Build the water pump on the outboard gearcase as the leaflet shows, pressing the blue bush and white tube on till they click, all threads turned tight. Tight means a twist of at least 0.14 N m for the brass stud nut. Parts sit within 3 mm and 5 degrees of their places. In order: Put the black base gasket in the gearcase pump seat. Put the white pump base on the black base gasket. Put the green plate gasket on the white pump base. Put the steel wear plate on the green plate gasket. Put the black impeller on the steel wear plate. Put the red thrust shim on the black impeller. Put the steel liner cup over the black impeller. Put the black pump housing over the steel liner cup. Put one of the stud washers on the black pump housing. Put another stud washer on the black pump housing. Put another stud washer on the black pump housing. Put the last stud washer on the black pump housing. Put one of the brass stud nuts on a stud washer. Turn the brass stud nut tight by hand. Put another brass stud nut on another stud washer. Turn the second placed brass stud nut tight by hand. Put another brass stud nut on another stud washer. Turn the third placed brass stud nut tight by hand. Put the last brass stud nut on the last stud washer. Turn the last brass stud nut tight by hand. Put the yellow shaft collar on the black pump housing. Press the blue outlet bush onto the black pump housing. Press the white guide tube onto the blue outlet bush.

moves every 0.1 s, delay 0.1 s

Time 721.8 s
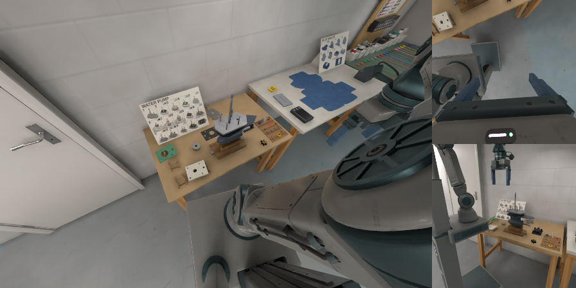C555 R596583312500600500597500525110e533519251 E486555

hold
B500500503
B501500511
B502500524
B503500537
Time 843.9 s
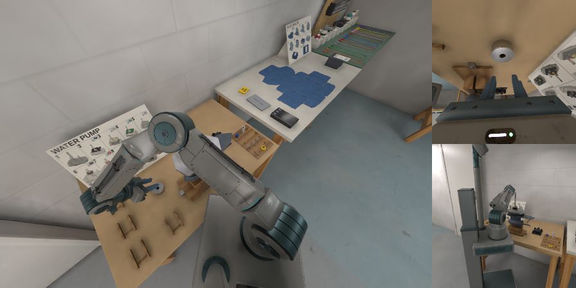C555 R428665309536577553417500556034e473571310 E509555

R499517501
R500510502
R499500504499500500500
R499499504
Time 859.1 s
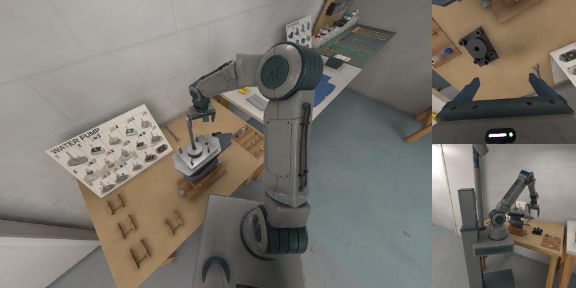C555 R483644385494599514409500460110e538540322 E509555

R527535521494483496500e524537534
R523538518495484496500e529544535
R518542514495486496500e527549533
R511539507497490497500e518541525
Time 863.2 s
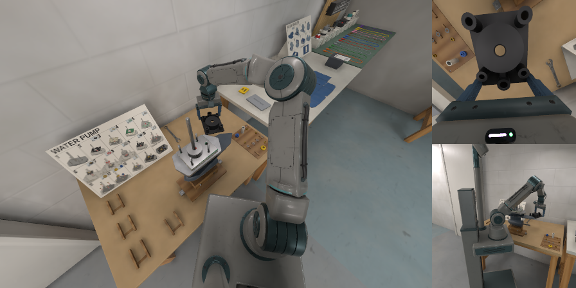C555 R491637394500600501403501476099e547551333 E509555

R493446494500519500500
R493446491499519500500
R493447488499519500500
R494448486500519500500
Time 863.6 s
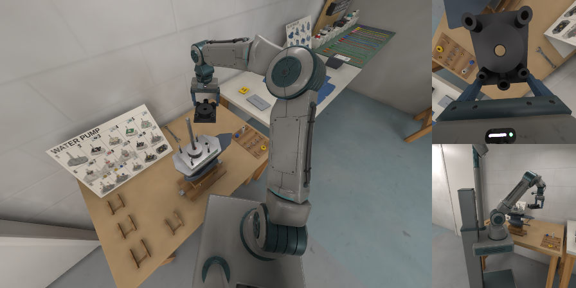C555 R488614391500600500400500505099e544542325 E509555

R495449482500519500500
R496450478500519500500
R497452474499519500500
R498454471499519500500
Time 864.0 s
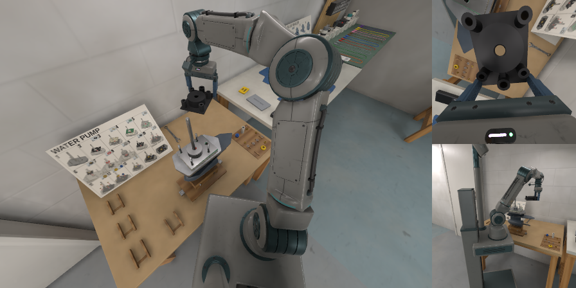C555 R486593383500600501405500532099e541534315 E509555

R499457467500519500500
R501459463500519500500
R503463460499519500500
R505467457499518500500
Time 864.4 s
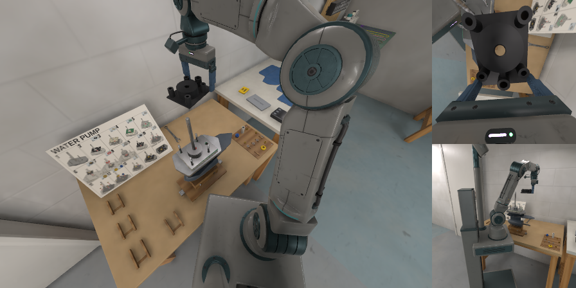C555 R486575368500600501418499558099e540526301 E509555

R508472454499515500500
R510476451499511500500
R512482450499506499500
R511489452
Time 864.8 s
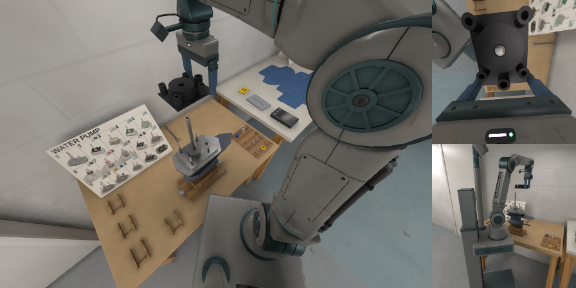C555 R490564349500600500431499573099e540519280 E509555

R508502464500500500500
R506513479
R503517492
R501515498
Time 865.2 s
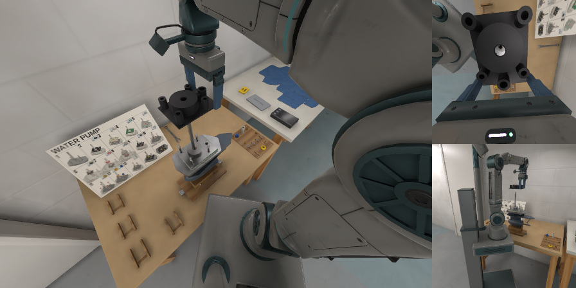C555 R493566336500600501432500573099e537516261 E509555

hold
R500502500
hold
hold
R500507500
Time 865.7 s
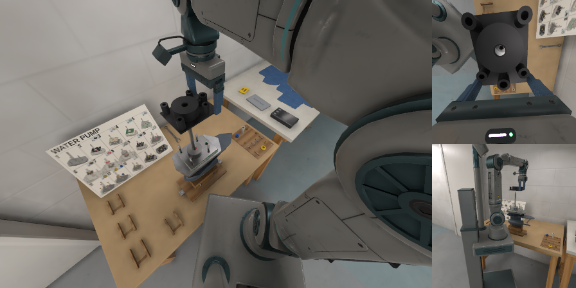C555 R493569335500600501432500573099e537517259 E509555

R500515500
R500520500
R500521500
R500517500
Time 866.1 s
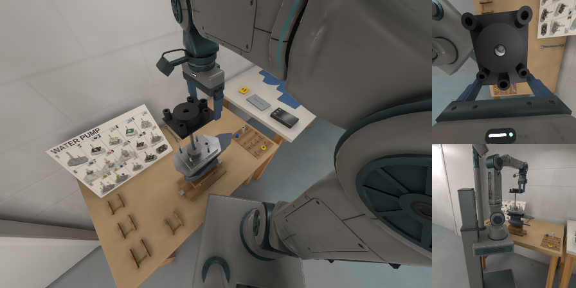C555 R493576335500600500432500573099e537517259 E509555

R500512500
R500508500
R500508500
R501512500
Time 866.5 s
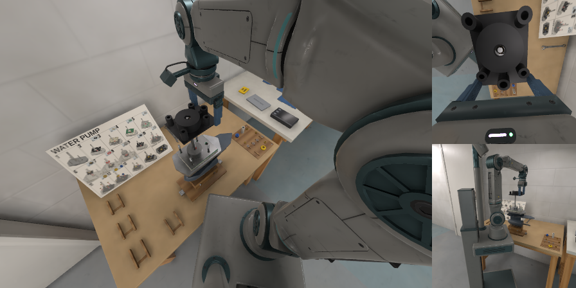C555 R493581335500600501432500573099e537516259 E509555

R500516500
R500524500
R500531500
R501535500
